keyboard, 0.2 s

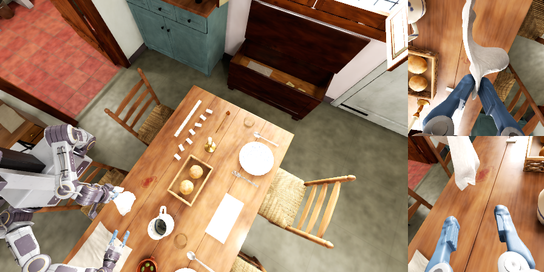R -479 994 -179, 6 50 86, 100 0 -6, 48. L -474 847 16, 3 100 5, -85 0 53, 2. Base. Camera 1927, -4 94 34, 100 5 0

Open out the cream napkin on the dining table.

R> a5 r1 w9 i1 e4 x3 L> x2
